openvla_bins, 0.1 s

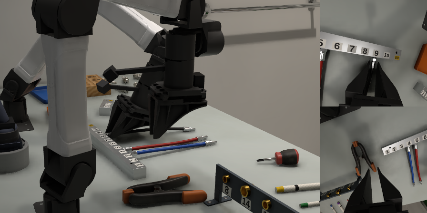R -10 48 1046, -4 96 29, -30 -29 91, 21. L -121 63 1317, -43 87 25, -47 -45 76, 20. Camera 1278, 2 -95 -30

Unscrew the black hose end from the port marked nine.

128 128 128 128 128 128 71 128 128 127 121 130 126 85
